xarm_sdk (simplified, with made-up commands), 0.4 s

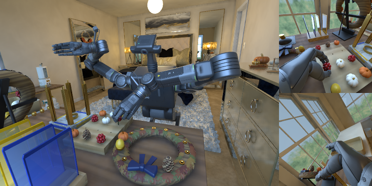R 430 -383 397, 98 2 -18, 5 -99 15, 96, tips 15 -12 123, 21 106 124, 4 106 125, -13 107 122, -28 104 102. L 470 -73 73, -4 -57 -82, -100 7 0, 27, tips 15 -24 124, 24 -66 125, 6 -67 125, -10 -40 60, -21 -40 55. Base. Camera 992 247 357, -89 -36 -27, -36 93 -4
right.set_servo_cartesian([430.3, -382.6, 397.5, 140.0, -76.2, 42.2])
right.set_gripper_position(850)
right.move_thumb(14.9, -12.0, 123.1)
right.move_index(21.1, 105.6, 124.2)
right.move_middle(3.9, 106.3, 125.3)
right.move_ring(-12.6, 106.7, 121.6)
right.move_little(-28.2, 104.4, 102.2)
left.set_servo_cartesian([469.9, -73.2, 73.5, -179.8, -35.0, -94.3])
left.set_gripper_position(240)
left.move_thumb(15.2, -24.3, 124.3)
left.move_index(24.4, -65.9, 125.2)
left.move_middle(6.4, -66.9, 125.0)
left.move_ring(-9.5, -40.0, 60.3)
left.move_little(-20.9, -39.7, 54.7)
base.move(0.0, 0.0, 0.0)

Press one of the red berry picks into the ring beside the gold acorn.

right.set_servo_cartesian([429.8, -382.9, 397.5, 139.7, -76.2, 42.5])
left.set_servo_cartesian([518.3, -41.4, 125.4, -180.1, -34.8, -98.4])
left.set_gripper_position(107)
left.move_thumb(16.3, -41.5, 119.9)
left.move_index(22.8, -56.5, 122.5)
left.move_middle(6.1, -58.9, 122.4)
left.move_ring(-9.5, -40.6, 57.6)
left.move_little(-20.9, -40.4, 52.9)
